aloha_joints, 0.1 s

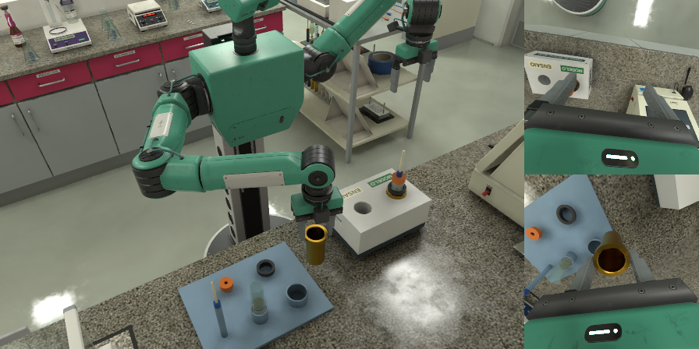R joints 97 24 -87 83 -84 97 -108, 650 -94 210, -1 0 -100, 23 97 -1, 57. L joints 2 125 20 119 -49 89 -145, 399 374 368, 0 0 -100, 0 100 0, 110. Torso joints 674. Base. Camera 1246 -460 981, -71 29 -64, 42 90 -7
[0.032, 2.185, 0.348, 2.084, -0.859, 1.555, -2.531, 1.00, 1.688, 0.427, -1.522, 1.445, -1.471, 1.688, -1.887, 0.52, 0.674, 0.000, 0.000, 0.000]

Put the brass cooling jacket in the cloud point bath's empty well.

[0.033, 2.184, 0.348, 2.085, -0.859, 1.555, -2.530, 1.00, 1.708, 0.347, -1.504, 1.444, -1.449, 1.704, -1.804, 0.39, 0.674, 0.000, 0.000, 0.000]
